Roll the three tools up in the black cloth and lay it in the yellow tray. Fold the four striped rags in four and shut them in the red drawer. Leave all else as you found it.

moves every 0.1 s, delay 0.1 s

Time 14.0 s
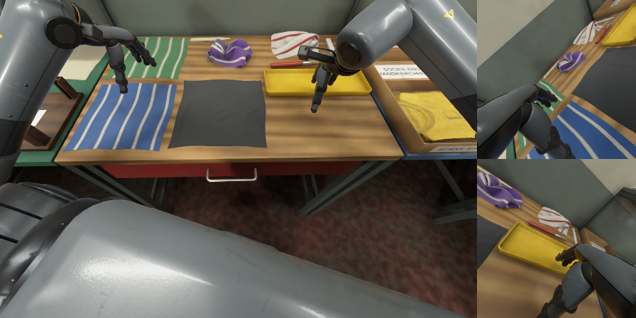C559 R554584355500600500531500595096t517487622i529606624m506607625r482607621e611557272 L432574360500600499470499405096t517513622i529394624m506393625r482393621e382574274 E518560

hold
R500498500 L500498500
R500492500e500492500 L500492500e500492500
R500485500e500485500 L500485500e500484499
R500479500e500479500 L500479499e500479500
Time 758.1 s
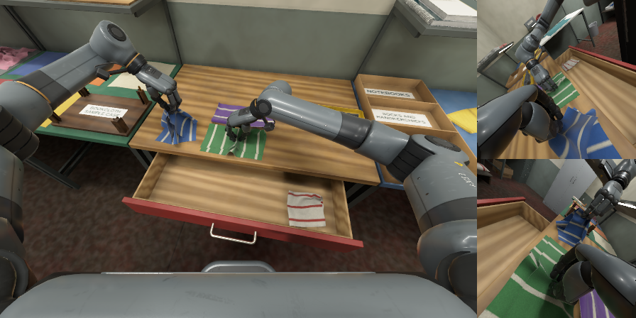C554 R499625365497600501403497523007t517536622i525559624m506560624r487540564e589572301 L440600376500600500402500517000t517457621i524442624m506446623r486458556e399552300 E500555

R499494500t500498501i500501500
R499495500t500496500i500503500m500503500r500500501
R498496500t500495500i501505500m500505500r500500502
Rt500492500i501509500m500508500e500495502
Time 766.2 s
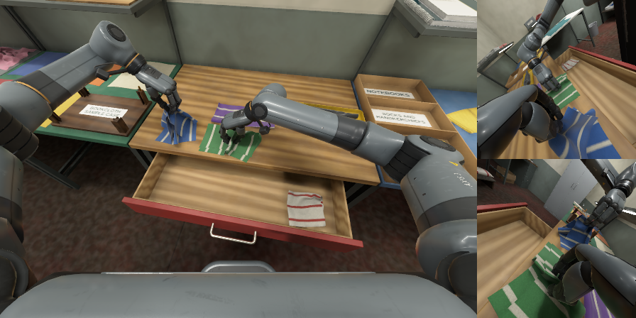C554 R494625363494600502402493519010t517533623i525560625m506559624r487540567e588572302 L439600376500600500402500517000t517457621i524442624m506446623r486458556e399552301 E500555

Rt502517494i499491497m500491497
Rt502515495m500492497r500500497
Ri499493498r500500497
Ri499492498r500500497
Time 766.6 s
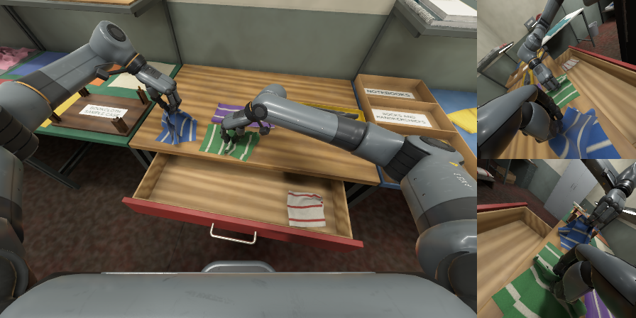C554 R494626363493600502402493519000t517539622i524557624m506555623r487540563e588573302 L439600376500600500402500517000t517457621i524442624m506446623r486458556e399552300 E500555

R501503500t502513495m500494497r500500497 L501500500
Rr500500497
Rt502514495i499492497m500493497
Rr500501498 L500500501
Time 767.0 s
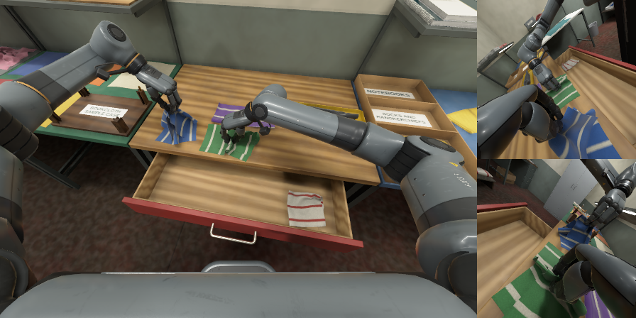C554 R494626363493600502402493519000t517539622i524557624m506554623r487540559e588573302 L440600376500600500402500517000t517457621i524442624m506446623r486458556e399552300 E500555

Rr500501498
Ri499491497
Rr500501499 L500500500
hold
Rr500501499
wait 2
R501502500
R501500500
R501498500
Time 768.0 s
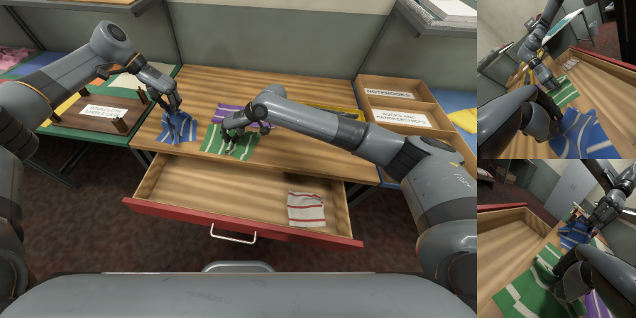C554 R494626362493600502402493519000t517539622i524557624m506554623r486543556e588573302 L440600376500600500402500517000t517457621i524442624m506446623r486458556e399552300 E500555

R501496500m500493497
R501494500t502515494
R501492499
R500492499
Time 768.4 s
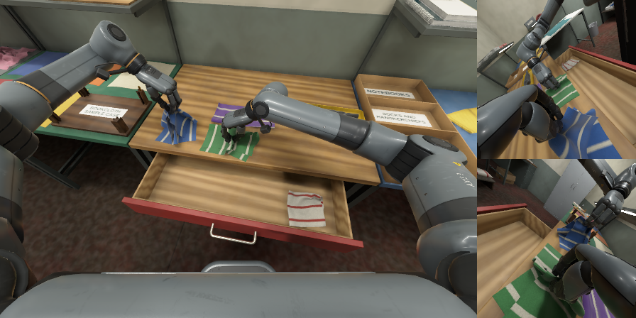C554 R494624362493600501402493519000t518540622i524556624m506553623r486543556e589572301 L440600376500600500402500517000t517457621i524442624m506446623r486458556e399552300 E500555

R500492500
R500492500500500499500
R500491500 L499500500
R500491500
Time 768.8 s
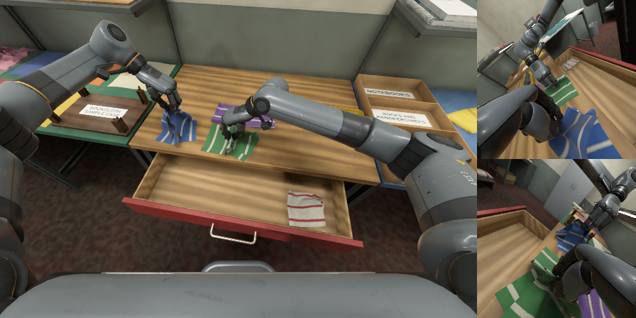C554 R494620362494600501402494519000t518540622i524556624m506553623r486543556e589571302 L440600376500600500402500517000t517457621i524442624m506446623r486458556e399552300 E500555

R500493500499500499500
R500495500
R500497500 L501500500
hold
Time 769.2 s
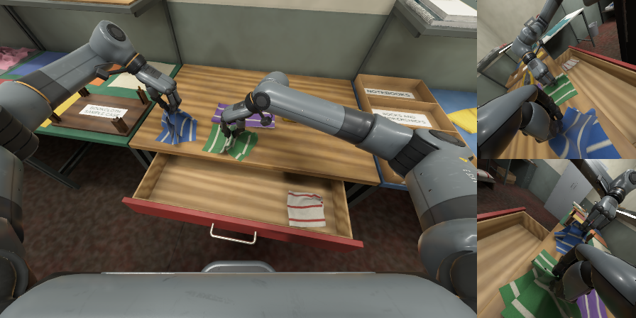C554 R494617362495600501402495519000t518540622i524556624m506553623r486543556e589569302 L439600376500600500402500517000t517457621i524442624m506446623r486458556e399552300 E500555

hold
hold
hold
R500497500
R500494500500500499500
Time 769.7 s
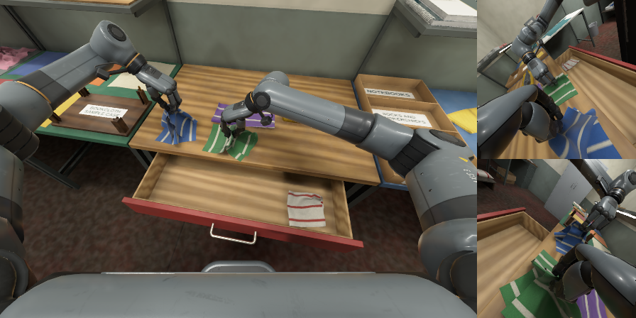C554 R494617362495600501402495519000t518540622i524556624m506553623r486543556e589569302 L440600376500600500402500517000t517457621i524442624m506446623r486458556e399552300 E500555

R500490500
R500487499500500499500
R500485499500500498500
R500484499
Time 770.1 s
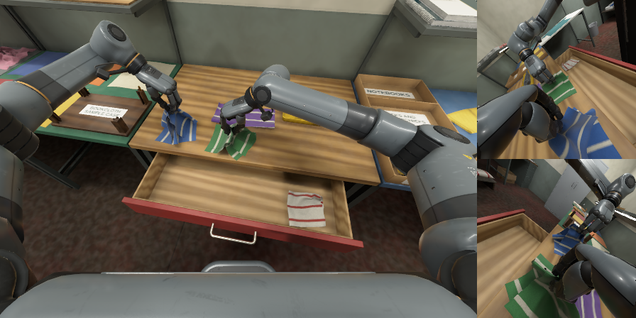C554 R494612362496600501402496519000t518540622i524556624m506553623r486543556e589567303 L440600376500600500402500517000t517457621i524442624m506446623r486458556e399552300 E500555

R500484500
R500484500500500499500
R500484499
R499483498499500499500
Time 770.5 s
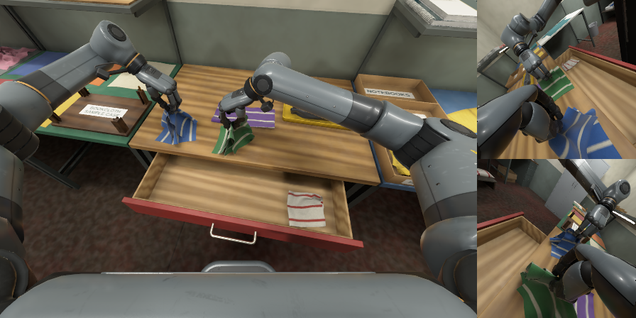C554 R494605362498600501402498519000t518540622i524556624m506553623r486543556e589564304 L440600376500600500402500517000t517457621i524442624m506446623r486458556e399552300 E500555

R500482497e500489503
R500482497e502487502
R500482496500500499500e502490501
R500483494
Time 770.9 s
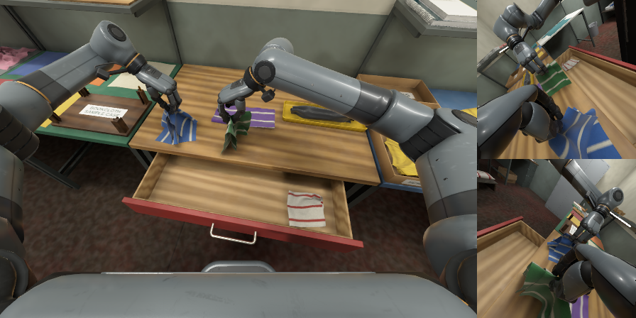C554 R494598361499600500402499519000t518540622i524556624m506553623r486543556e590559305 L440601376500600500402500517000t517457621i524442624m506446623r486458556e399552300 E500555

R500487488500499499500
R500491482
R501495477500500499500
R500497475499500498500
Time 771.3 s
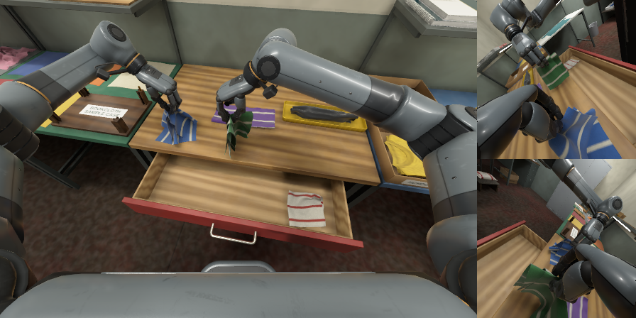C554 R494592355500600500402500519000t518540622i524556624m506553623r486543556e592557304 L440601376500600500402500517000t517457621i524442624m506446623r486458556e399552300 E500555

R500498474499499498500
R500499473
R501499473
R502499473499499499500
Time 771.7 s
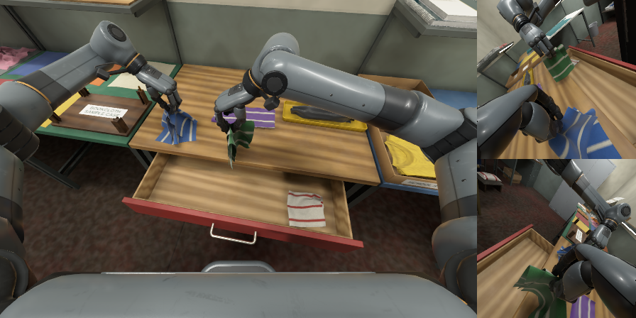C554 R494592343502600500402502518000t518540622i524556624m506553623r486543556e596557302 L440601376500600499402500517000t517457621i524442624m506446623r486458556e399552300 E500555

R503500473
R503503474500500499500
R503507475500500498500e509498493
R503510476e509497493
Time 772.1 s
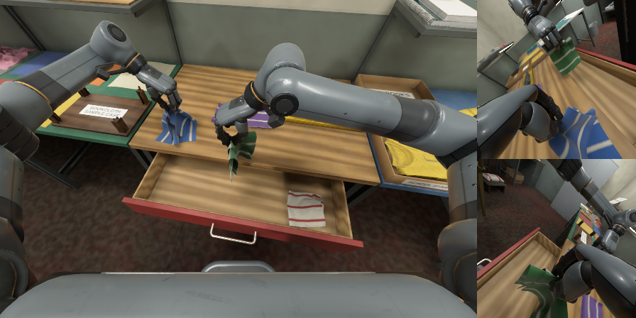C554 R496593332504600500402504518000t518540622i524556624m506553623r486543556e600557298 L440601376500600500402500517000t517457621i524442624m506446623r486458556e399552300 E500555

R505512478499500499500e508501492
R506514479499500499500
R509517482499500498500
R512518487
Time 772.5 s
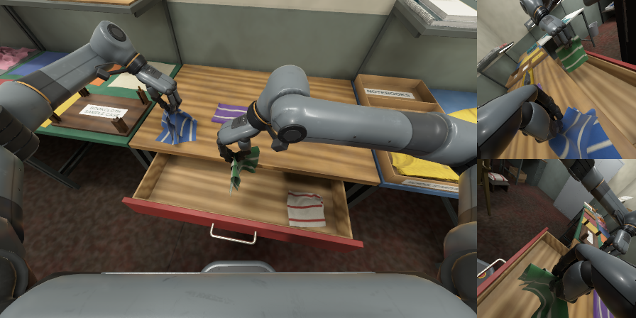C554 R498598322506600499402506517000t518540622i524556624m506553623r486543556e604557295 L440601376500600500402500517000t517457621i524442624m506446623r486458556e399552300 E500555

R513518491500500499500
R514519493500500499500
R515519495500500498500
R516518496
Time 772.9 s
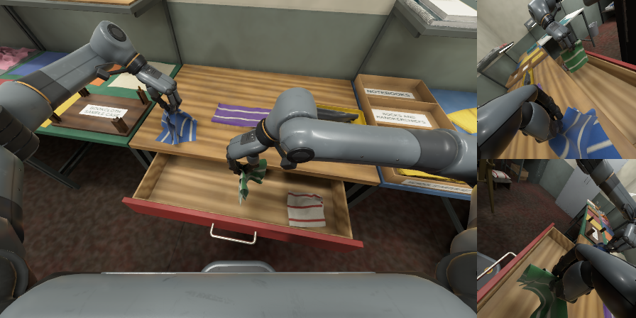C554 R504607318508600498402508518000t518540622i524556624m506553623r486543556e609559289 L440601376500600500402500517000t517457621i524442624m506446623r486458556e399552300 E500555

R515518496
R515518496499500499500
R515518497
R514516497500500499500
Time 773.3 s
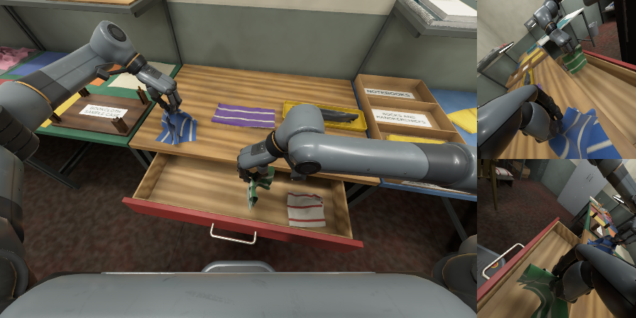C554 R511615317510600498402510517000t518540622i524556624m506553623r486543556e613560283 L440601376500600500402500517000t517457621i524442624m506446623r486458556e399552300 E500555

R511512497
R507508498
R504504500
hold
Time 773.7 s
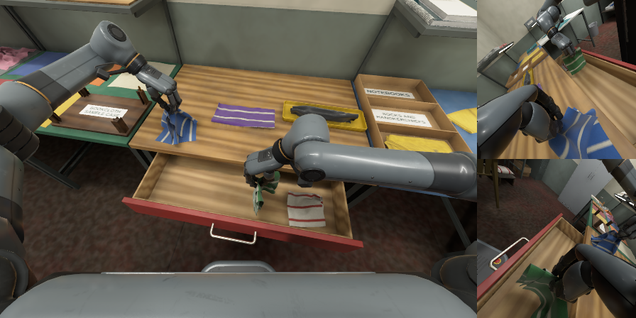C554 R515620316510599498402510517000t518540622i524556624m506553623r486543556e616560279 L440601376500600500402500517000t517457621i524442624m506446623r486458556e399552300 E500555

R500500500
hold
hold
hold
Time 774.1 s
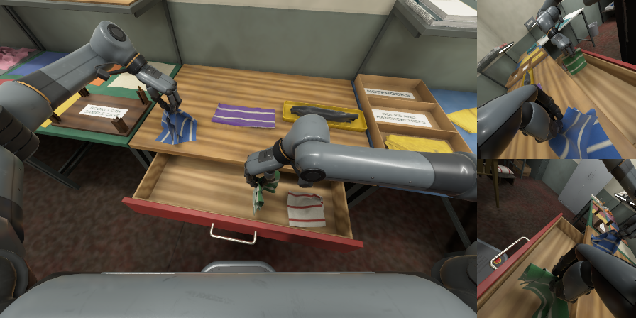C554 R515620316510599498402510517000t518540622i524556624m506553623r486543556e616560279 L440601376500600500402500517000t517457621i524442624m506446623r486458556e399552300 E500555

hold
hold
hold
hold
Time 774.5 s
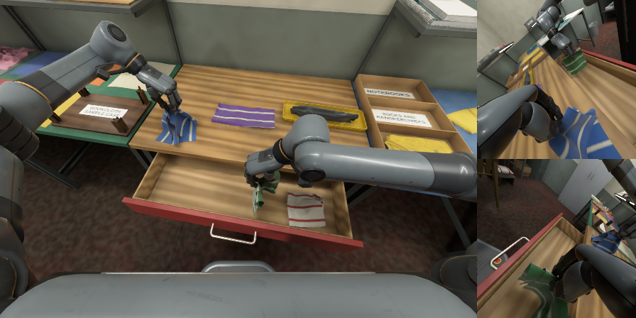C554 R515620316510599498402510517000t518540622i524556624m506553623r486543556e616560279 L440601376500600500402500517000t517457621i524442624m506446623r486458556e399552300 E500555

hold
hold
hold
hold
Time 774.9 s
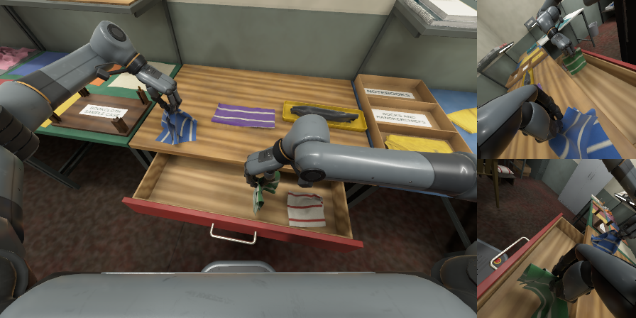C554 R515620316510599498402510517000t518540622i524556624m506553623r486543556e616560279 L440601376500600500402500517000t517457621i524442624m506446623r486458556e399552300 E500555

hold
hold
hold
hold
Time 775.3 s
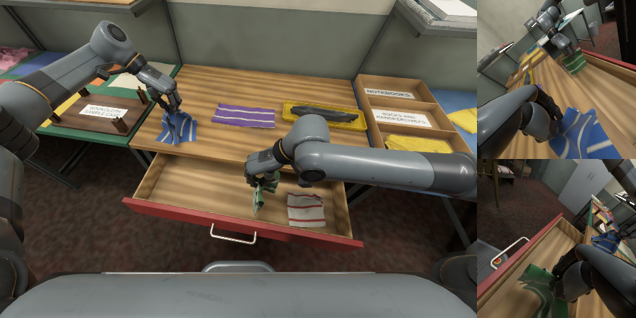C554 R515620316510599498402510517000t518540622i524556624m506553623r486543556e616560279 L440601376500600500402500517000t517457621i524442624m506446623r486458556e399552300 E500555

hold
R502500499
R505501499
R508502499
R511503498500500499500
R512505498
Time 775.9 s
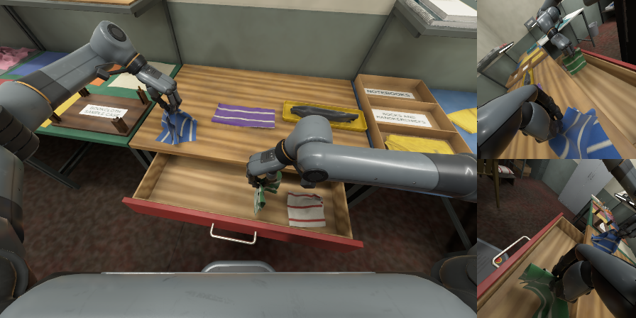C554 R517620315510599498402510517000t518540622i524556624m506553623r486543556e617559277 L440601376500600500402500517000t517457621i524442624m506446623r486458556e399552300 E500555

R511506498500500498500
R510508498499500497500
R509510498499500496500
R507512499499500495500
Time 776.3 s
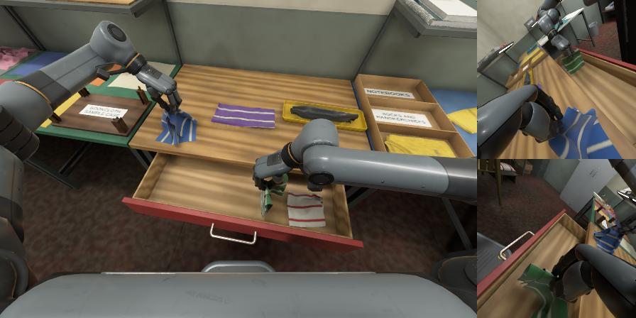C554 R522623314513599498402513517000t518540622i524556624m506553623r486543556e619558274 L440601376500600500402500517000t517457621i524442624m506446623r486458556e399552300 E500555

R504512500499500493500
R500513500499500492500
R497513500499500492500
R494512501499500493500
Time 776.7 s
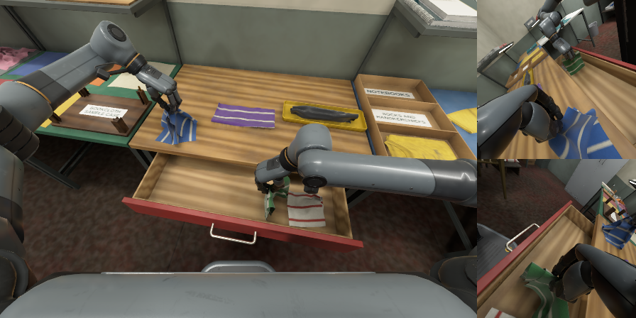C554 R524628314523597496404523517000t518540622i524556624m506553623r486543556e617561277 L440601376500600500402500517000t517457621i524442624m506446623r486458556e399552300 E500555

R491510502499500493500
R489509502499500494500
R489509502499500494500i499491497
R489509502499500494500
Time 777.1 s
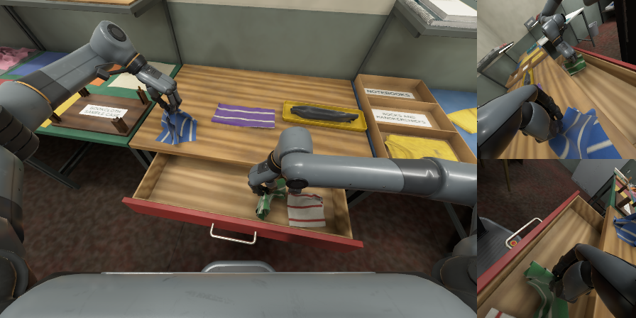C554 R521633315533594494407533517000t518540622i524556624m506552623r486543556e611567283 L440601376500600500402500517000t517457621i524442624m506446623r486458556e399552300 E500555

R489509501500500495500
R489509501500499496500
R490510501499499496500
R490510501499500495500
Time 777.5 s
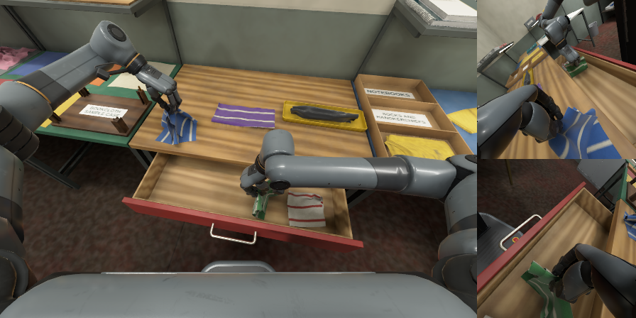C554 R517637315540591493410541516000t518540622i524556624m506552623r486543556e604571290 L440601376500600500402500517000t517457621i524442624m506446623r486458556e399552300 E500555

R490510501500500495500
R490510502500500496500
R491511502499500497500
R491511501499500497500
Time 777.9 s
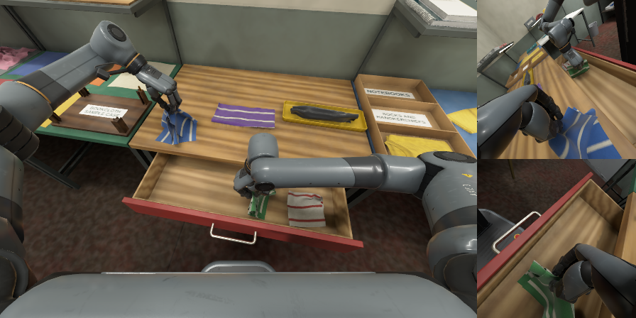C554 R513642316547588492413547515000t518540622i524556624m506552623r486543556e597575294 L440601376500600500402500517000t517457621i524442624m506446623r486458556e399552300 E500555

R491510501500500497500
R491510501500500497500
R491511502500500496500
R491511502500500497500
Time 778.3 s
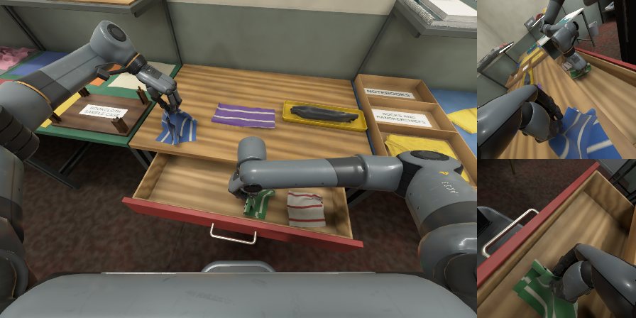C554 R509646317551586491416552515000t518540622i524556624m506552623r486543556e590578297 L440601376500600500402500517000t517457621i524442624m506446623r486458556e399552300 E500555

R491511501499500497500
R492511501
R492510501500500498500
R494507501500500498500
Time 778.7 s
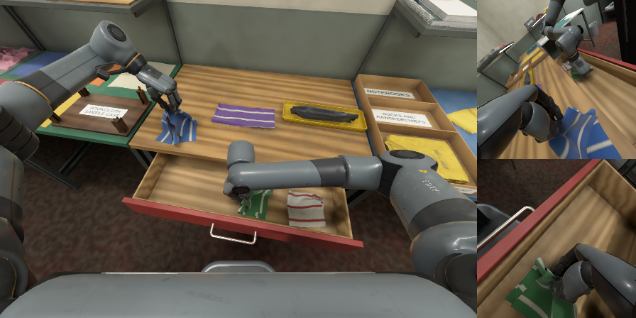C554 R505651317555583490418556514000t518540622i524556624m506552623r486543556e584581300 L440601376500600500402500517000t517457621i524442624m506446623r486458556e399552300 E500555

R496505501m500494498
hold
hold
Rt501515494m500494497
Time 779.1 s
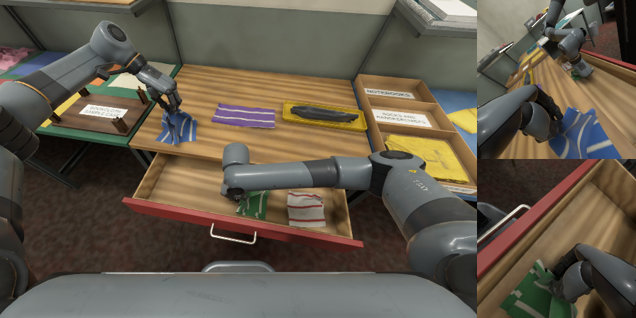C554 R503654318557582490419557514000t518540622i524556624m506552623r486543556e581582300 L440601376500600500402500517000t517457621i524442624m506446623r486458556e399552300 E500555

hold
hold
R499500500499499498500
R499499500499499497500
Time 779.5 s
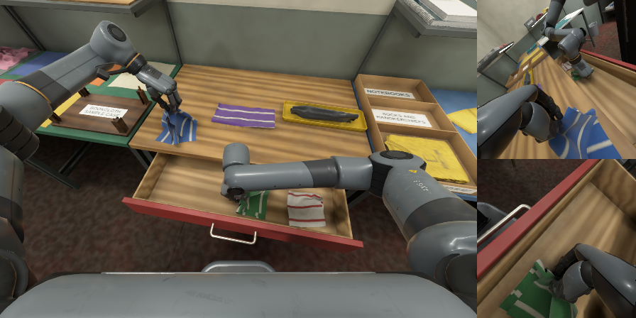C554 R503654318557582490419558514000t518540622i524556624m506552623r486543556e581582300 L440601376500600500402500517000t517457621i524442624m506446623r486458556e399552300 E500555

R497498500498498495500
R497498500497497493500
R496498500496496492500
R496498500496496491500
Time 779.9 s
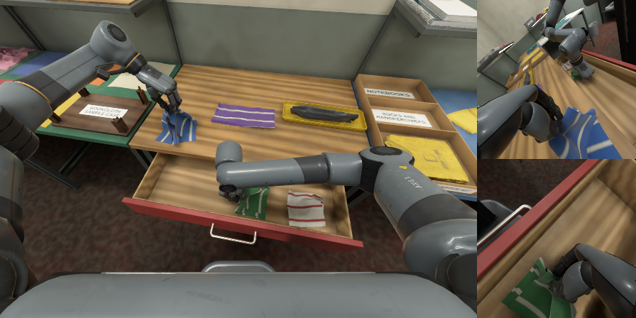C554 R502653318564576489424565509000t518540622i524556624m506552623r486543556e576581303 L440601376500600500402500517000t517457621i524442624m506446623r486458556e399552300 E500555

R496499500496496491500
R496500501496496492500
R496500500496496492500
R496500500497495491500
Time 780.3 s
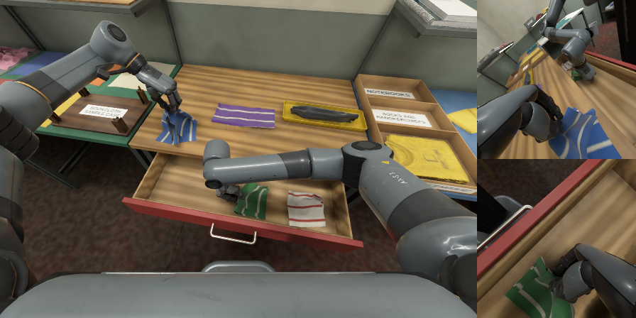C554 R501652318574566489433574500000t518540622i524556624m506552623r486543556e567581306 L440601376500600500402500517000t517457621i524442624m506446623r486458556e399552300 E500555

R496501500497495491500
R496501500497495492500
R496501500498495493500
R496501500498495493500
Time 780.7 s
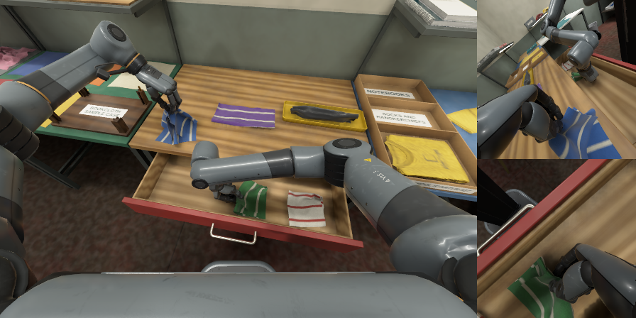C554 R500652318583556492444582491000t518540622i524556624m506552623r486543556e558580307 L440601376500600500402500517000t517457621i524442624m506446623r486458556e399552300 E500555

R497501500499496494500
R498500500499497496500
hold
hold
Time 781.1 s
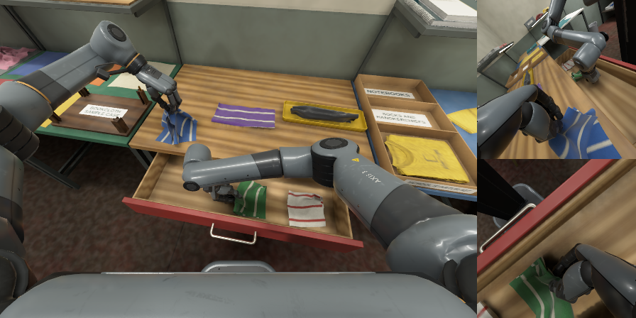C554 R499652319587549495451586487000t518540622i524556624m506552623r486543556e551580307 L440601376500600500402500517000t517457621i524442624m506446623r486458556e399552300 E500555

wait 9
Rt501514495m500495498
Rt500511496i499493497m500496498
Rt500510497i500494498m500497499
R499500500t500506498i500496498m500500499r500499503
Rt499499500i500501500m500505501r500498507
Rt499494501i500504500m500508501r500499507
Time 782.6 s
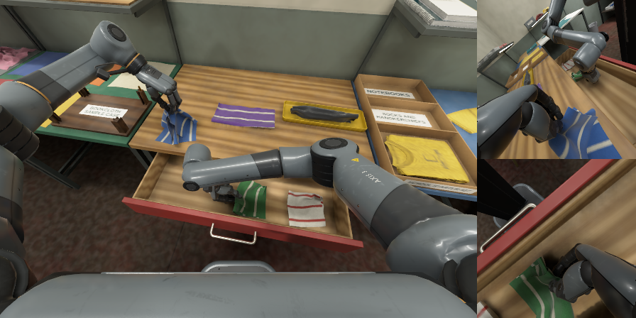C554 R499652319587549495451586487000t518539622i524556624m506552623r487542557e551580307 L440601376500600500402500517000t517457621i524442624m506446623r486458556e399552300 E500555

Rt499493501i500504500m500507501r500499506
Rt499495501r500500505
R499501500t500496500i500504500m500506501
Rt500497500m500507501r500500501
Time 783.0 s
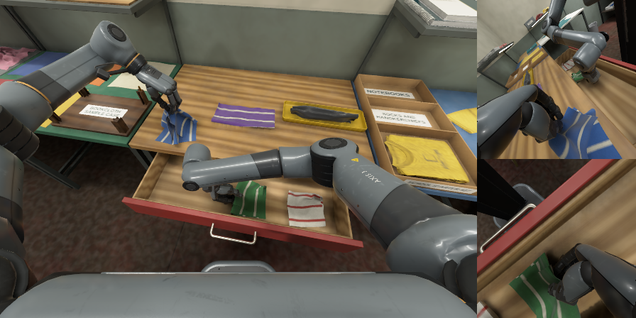C554 R498652319587549495451586487009t517533623i525560624m506558624r487540565e551580307 L440601376500600500402500517000t517457621i524442624m506446623r486458556e399552300 E500555

R498501500t500497500i500503500m500509501
R497501500t500497500i500503500m500511501 L499500500
R497501500t500497500i500503500m500512501
R496501500t500496500i500504500m500514501
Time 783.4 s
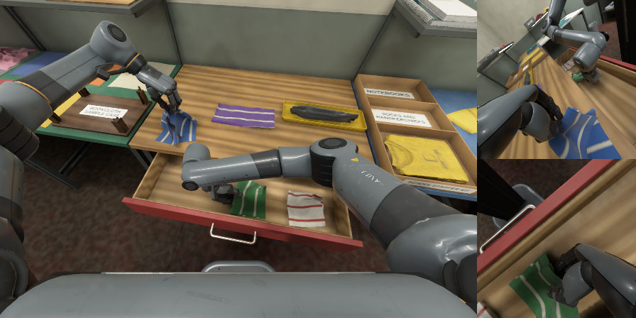C554 R498652319587550495450586487016t517530623i525564624m506561623r487540567e550580308 L440600376500600500402500517000t517457621i524442624m506446623r486458556e399552300 E500555

R495501500500500500500m500514502
R494501500t500496501i500503501m500515502
R492500500500501501500t500496500i500503500m500516502
R490499500500501502500i500502500m500516502
